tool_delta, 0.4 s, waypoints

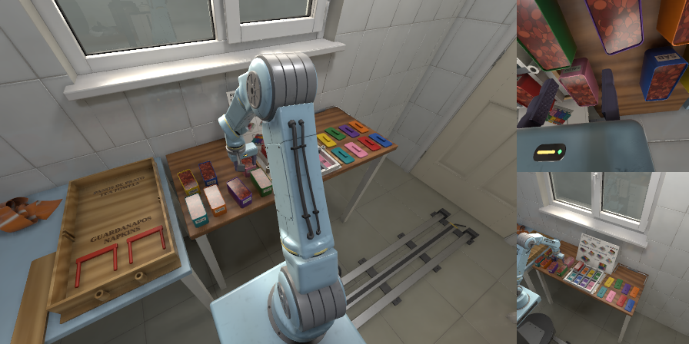R -80 550 554, 0 100 -1, -89 -1 -46, 64. Base. Camera 661, 0 72 69, 100 0 0

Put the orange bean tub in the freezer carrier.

R560652514500500500500 B500500500
